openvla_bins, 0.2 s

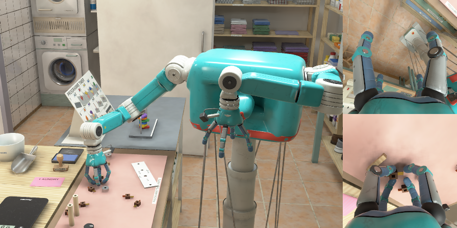R -292 271 1751, 10 96 26, 5 26 -97, 28, tips 0 -21 123, 20 0 123, 0 21 123, -21 0 123. L 175 97 1360, 0 93 36, -94 -13 33, 126, tips 0 73 123, 73 0 123, 0 -73 123, -73 0 123. Base. Camera 902, 0 -93 -35

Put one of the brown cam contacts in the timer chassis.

128 127 127 128 128 128 55 128 130 127 127 128 127 128 128 126 131 128 126 128 128 128 128 128 128 255 128 128 128 128 128 128 128 128 128 128 128 128 128 128 128
